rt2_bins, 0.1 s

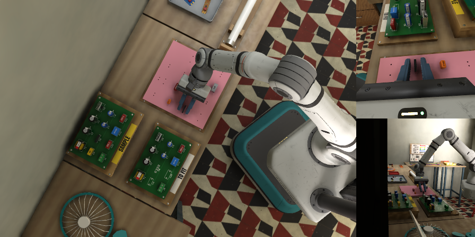R 493 338 26, -32 70 -64, 91 42 0, 22. Camera 373 453 1430, 7 -5 -100, -61 -79 0

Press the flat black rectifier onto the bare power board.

0 128 128 127 128 128 128 204
